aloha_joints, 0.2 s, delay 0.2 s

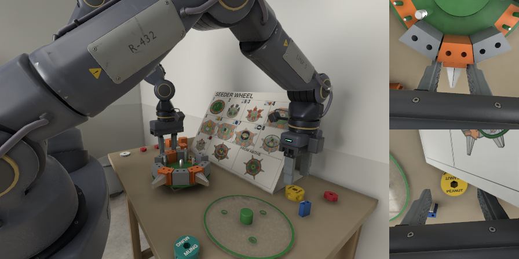R joints -4 56 -12 61 -12 63 90, 620 -236 63, 0 0 -100, 100 5 0, 65. L joints -35 36 -23 116 -10 36 117, 393 112 61, 0 0 -100, -100 -6 0, 36. Torso joints 491. Base. Camera 175 -487 300, 47 85 -24, 87 -49 -2
[-0.619, 0.634, -0.409, 2.021, -0.170, 0.631, 2.047, 0.33, -0.073, 0.972, -0.207, 1.063, -0.204, 1.108, 1.565, 0.59, 0.491, 0.000, 0.000, 0.000]

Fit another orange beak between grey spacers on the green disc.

[-0.642, 0.576, -0.420, 2.009, -0.177, 0.703, 2.046, 0.33, -0.073, 0.972, -0.207, 1.064, -0.204, 1.107, 1.565, 0.59, 0.491, 0.000, 0.000, 0.000]
